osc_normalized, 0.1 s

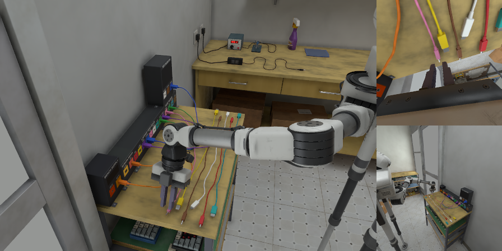R 765 313 41, 5 39 -92, -99 13 1, 17. Base. Camera 525 847 721, 25 -79 -56, -96 -29 -2

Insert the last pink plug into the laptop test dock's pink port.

[-0.002, -0.002, -0.048, 0.000, 0.000, 0.000, 0.70, 0.000, 0.000, 0.000]
